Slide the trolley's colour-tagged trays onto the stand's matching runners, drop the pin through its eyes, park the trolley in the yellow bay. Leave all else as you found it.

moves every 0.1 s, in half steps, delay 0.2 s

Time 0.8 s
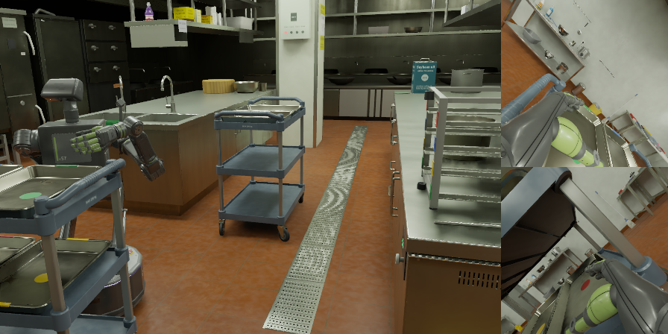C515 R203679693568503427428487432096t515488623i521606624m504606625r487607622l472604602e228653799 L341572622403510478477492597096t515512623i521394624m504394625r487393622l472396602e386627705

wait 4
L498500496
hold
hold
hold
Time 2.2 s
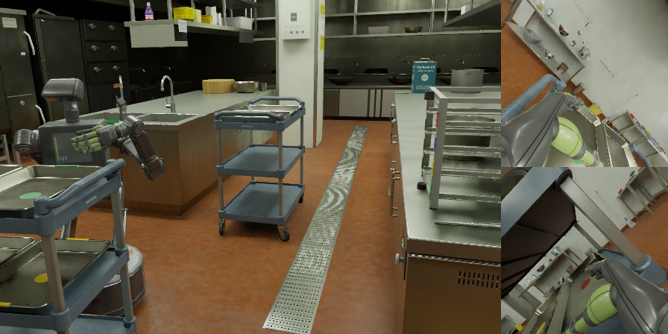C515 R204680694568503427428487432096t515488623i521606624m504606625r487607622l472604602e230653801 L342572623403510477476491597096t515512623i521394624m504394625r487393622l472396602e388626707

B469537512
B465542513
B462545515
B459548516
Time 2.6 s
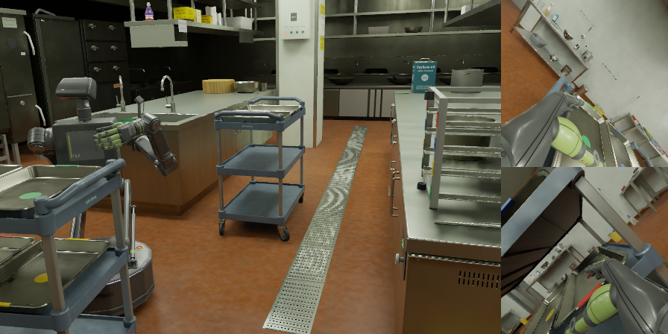C515 R218679705571503429430487430096t515488623i521606624m504606625r487607622l472604602e239654813 L358572639404510474473491596096t515512623i521394624m504394625r487393622l472396602e400626724

B457551516
B456552516
B456552517
B457550517
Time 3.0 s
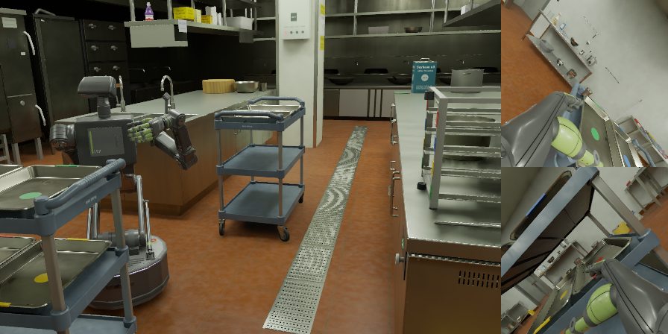C515 R235679722573503432433487427096t515488623i521606624m504606625r487607622l472604602e255654832 L379572661405510470470492595096t515512623i521394624m504394625r487393622l472396602e420626751

B459548516
B461546515
B464542514
B468538512
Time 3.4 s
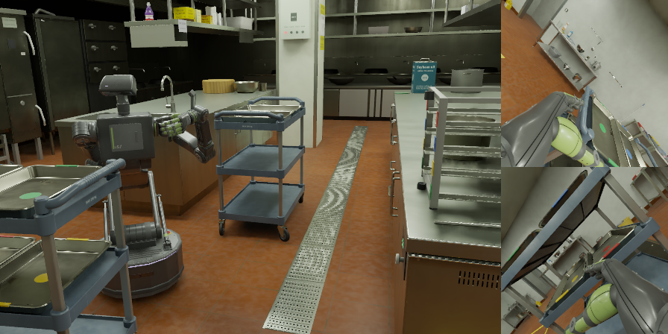C515 R259679745577503437437487423096t515488623i521606624m504606625r487607622l472604602e270654854 L405572694407510465464492593096t515512623i521394624m504394625r487393622l472396602e439626782

B473532510
B478527509
B483520507
B490513504
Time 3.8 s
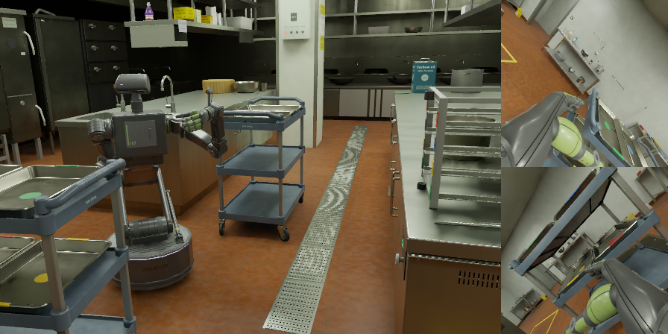C515 R274679762579503439440487421096t515488623i521606624m504606625r487607622l472604602e280654870 L422572716408510461461492592096t515512623i521394624m504394625r487393622l472396602e452626805

B495506502
hold
hold
hold
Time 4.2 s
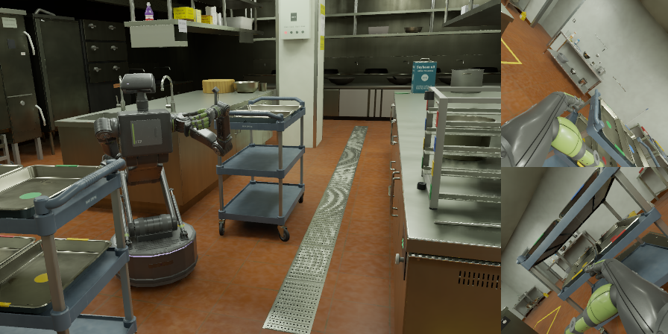C515 R279679768580503441442487420096t515488623i521606624m504606625r487607622l472604602e284654877 L428572724409510460459492591096t515512623i521394624m504394625r487393622l472396602e456626813

hold
hold
hold
hold
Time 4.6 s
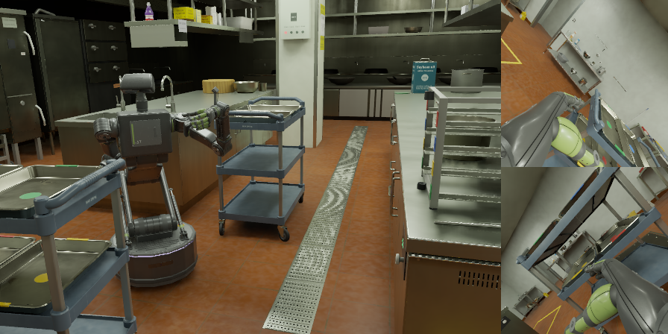C515 R279679768580503441442487420096t515488623i521606624m504606625r487607622l472604602e284654877 L428572724409510460459492591096t515512623i521394624m504394625r487393622l472396602e456626813

R504496492500498502500t500509501i500491501m500491500r500491500l500493504 L496508496499498512500
R507492482502496504500t500512501i500488501m500488500r500488500l500491505e470498496 L492520496495496526500
R514488465502492508500t500513501i500486501m500488500r500488500l501491504e444492493 L488536493490492547500
R522484455503490510500t500512500i500489500m500488500r500488500l501490504e429492484 L483550489488486567500
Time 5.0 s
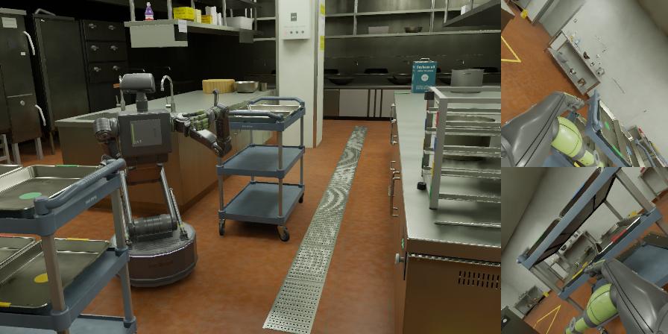C515 R279679767581504441442486420096t515490624i521603625m504605625r487605622l472603603e283654877 L427572724409507459459491591096t515512623i521394624m504394625r487393622l472396602e456628814

R532484452503492512500t500512500i500489500m500488500r500488500l500492503e443500479 L482560493484486579500
R539482452501494512500t500512500i500490500m500488500r500488500l500483502 L482564499482488581500
R546480454499498514500t500512500i500489500m500488500r500488500l500487500 L482566505482490583500e384602538
R548482459497502514500t500511500i500488500m500488500r500488500l500491499 L484558509480492579500e412572547
